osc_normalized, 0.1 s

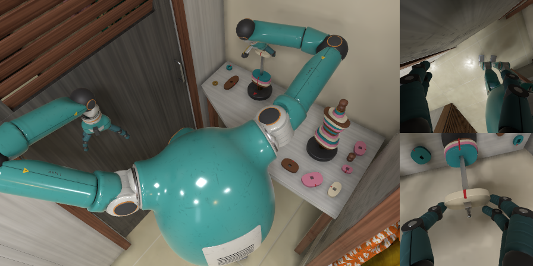R 471 -449 275, 29 -54 -79, 92 38 8, 72, tips 0 -46 146, 12 49 147, -12 38 146. L 278 282 285, 7 7 -100, -8 -99 -8, 126, tips 0 75 145, 12 -74 147, -12 -74 147. Base. Camera -387 74 1113, 55 -11 -82, -34 -93 -10

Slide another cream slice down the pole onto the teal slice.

[0.001, 0.001, -0.117, 0.000, 0.000, 0.000, 0.10, 0.000, 0.011, -0.001, 0.000, -0.013, -0.006, 0.000, -0.010, 0.000, 0.000, 0.000, 0.000, 0.000, 0.000, 0.000, -1.00, 0.000, 0.000, 0.000, 0.000, 0.000, 0.000, 0.000, 0.000, 0.000, 0.000, 0.000, 0.000]
